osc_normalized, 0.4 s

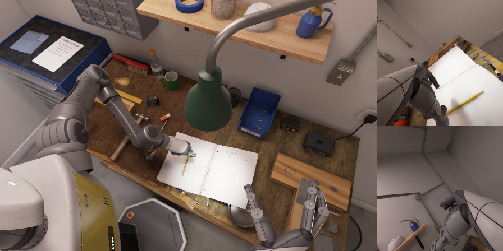R 541 -84 616, 42 90 -14, 87 -36 33, 104, tips 9 -10 133, 25 112 135, 7 113 135, -11 113 131. L 415 243 89, 23 -1 -97, -84 50 -20, 30, tips 14 -19 123, 16 -83 124, 7 -47 80, -11 -43 71. Camera 359 -116 1055, 11 47 -88, 95 -32 -5

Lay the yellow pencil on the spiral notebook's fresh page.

[0.002, 0.002, -0.001, 0.000, 0.000, 0.000, -1.00, 0.000, 0.000, 0.000, 0.000, 0.000, 0.000, 0.000, 0.000, 0.000, 0.000, 0.000, 0.000, 0.000, 0.000, 0.261, 0.009, -0.421, 0.002, 0.39, 0.000, 0.000, 0.000, 0.000, 0.000, 0.000, 0.000, 0.000, 0.000, 0.000, 0.000, 0.000]
